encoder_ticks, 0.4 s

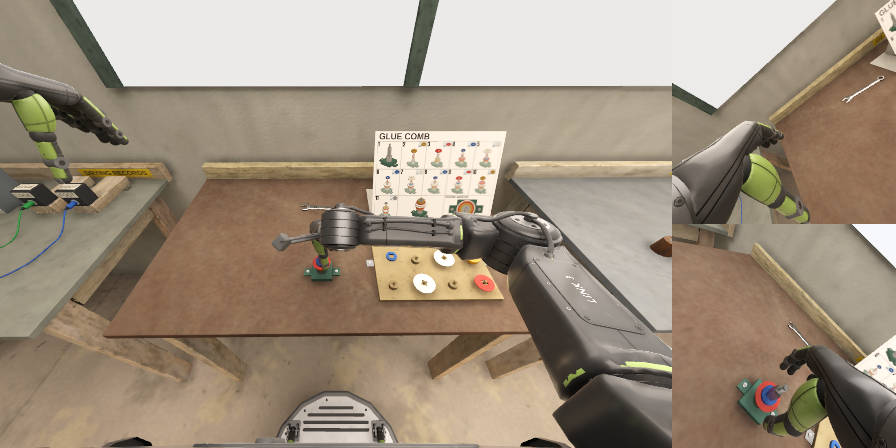R joints 75 18 -87 108 40 -82 77, 460 42 86, 0 2 -100, 96 26 1, 70, tips 15 4 124, 24 89 126, 6 89 125, -10 40 66, -21 39 59. L joints 106 75 -63 103 86 -97 27, 434 392 380, 0 0 -100, -100 0 0, 96, tips 15 12 123, 21 -106 124, 4 -106 125, -13 -107 122, -28 -104 102. Torso joints 454. Base. Head 0 46. Camera 104 3 562, 69 0 -72, 0 -100 0
2903,2255,1056,3280,2503,1119,2919,70,15,4,124,24,89,126,6,89,125,-10,40,66,-21,39,59,3256,2897,1326,3224,3029,939,2359,96,15,12,123,21,-106,124,4,-106,125,-13,-107,122,-28,-104,102,454,0,0,2048,2049,2570

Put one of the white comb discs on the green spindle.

2935,2350,1096,3387,2550,1055,2947,70,15,4,125,24,89,126,6,90,125,-10,40,66,-21,39,59,3258,2894,1327,3223,3029,936,2360,96,15,12,123,21,-106,124,4,-106,125,-13,-107,122,-28,-104,102,453,0,0,2048,2049,2570
